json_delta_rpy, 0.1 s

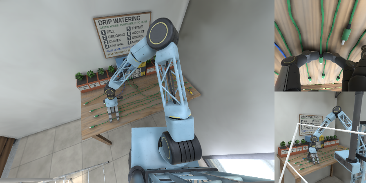R 402 432 804, -13 17 -98, -94 -33 7, 9, tips 0 -15 157, 30 124 157, 0 17 159, -30 124 157. Base. Head -2 54. Camera 13 201 1605, 59 -2 -81, -3 -100 0

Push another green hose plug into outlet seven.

{"arm": {"grip": 0.04, "thumb": {"thumb_x": 0.0, "thumb_y": 1.8, "thumb_z": 0.0}}}
